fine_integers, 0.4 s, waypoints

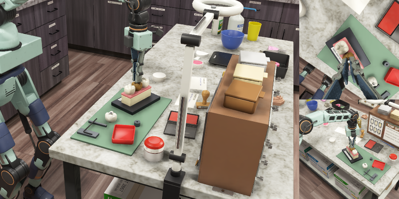R 660 10 121, 2 0 -100, 85 -52 1, 6. Base. Camera 1164 -1109 701, -33 81 -48, 92 40 5
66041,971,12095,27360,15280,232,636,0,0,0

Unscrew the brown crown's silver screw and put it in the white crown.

66029,1010,12072,17950,25528,163,0,-21,7,0
